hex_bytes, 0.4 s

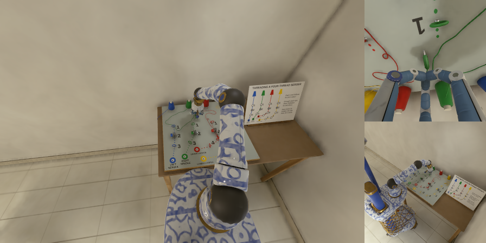R 111 767 697, 1 97 25, -82 -13 55, 0, tips 0 -6 135, 6 4 135, -6 4 136. Base. Head -6 51. Camera 1595, 0 78 62, 100 0 0

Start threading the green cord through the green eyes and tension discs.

7E780F826800800800FF0800800800800800800800800800800800800800800
